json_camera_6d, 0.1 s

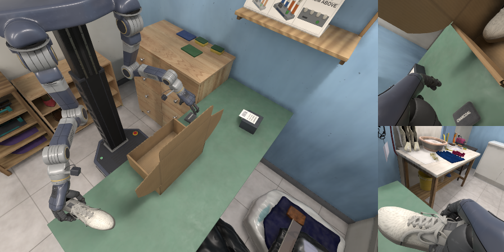R -434 326 738, 32 68 66, -34 73 -59, 38, tips 17 21 124, 21 78 125, 4 71 125, -13 72 121, -27 88 110. L -5 -112 1176, 6 40 91, -84 -48 27, 96, tips 15 12 123, 23 -106 124, 6 -106 125, -10 -40 66, -21 -39 60. Base. Camera 1769, 8 -60 -79
{"right": {"position": [-0.434, 0.326, 0.738], "rotation": [0.884, 0.041, -0.466, -0.345, 0.731, -0.589], "gripper": 0.038, "thumb": [0.017, 0.021, 0.124], "index": [0.021, 0.078, 0.125], "middle": [0.004, 0.071, 0.125], "ring": [-0.013, 0.072, 0.121], "little": [-0.027, 0.088, 0.110]}, "left": {"position": [-0.005, -0.112, 1.176], "rotation": [-0.546, 0.781, -0.302, -0.835, -0.480, 0.268], "gripper": 0.096, "thumb": [0.015, 0.012, 0.123], "index": [0.023, -0.106, 0.124], "middle": [0.006, -0.106, 0.125], "ring": [-0.010, -0.040, 0.066], "little": [-0.021, -0.039, 0.060]}, "base": [0.000, 0.000, 0.000]}

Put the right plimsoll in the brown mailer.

{"right": {"position": [-0.403, 0.289, 0.760], "rotation": [0.912, -0.036, -0.409, -0.237, 0.767, -0.596], "gripper": 0.021, "thumb": [0.016, 0.049, 0.116], "index": [0.020, 0.064, 0.123], "middle": [0.004, 0.056, 0.121], "ring": [-0.013, 0.069, 0.121], "little": [-0.027, 0.089, 0.110]}, "left": {"position": [-0.005, -0.112, 1.176], "rotation": [-0.546, 0.781, -0.303, -0.835, -0.480, 0.269], "gripper": 0.096, "thumb": [0.015, 0.012, 0.123], "index": [0.023, -0.106, 0.124], "middle": [0.005, -0.106, 0.125], "ring": [-0.010, -0.041, 0.066], "little": [-0.021, -0.039, 0.059]}, "base": [0.000, 0.000, 0.000]}
